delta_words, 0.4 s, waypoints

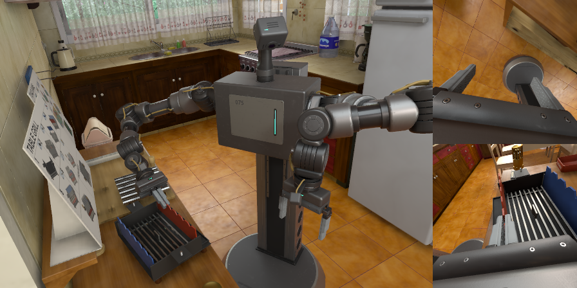R -236 666 866, 57 43 -70, -77 0 -63, 4. L 184 580 632, -6 100 -2, -69 -3 72, 110. Base. Camera 785, -4 45 89, 100 8 0

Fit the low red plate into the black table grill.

R down 25 away 1 tipaway 0 close 4 L right 0 tipaway 0 B500500500
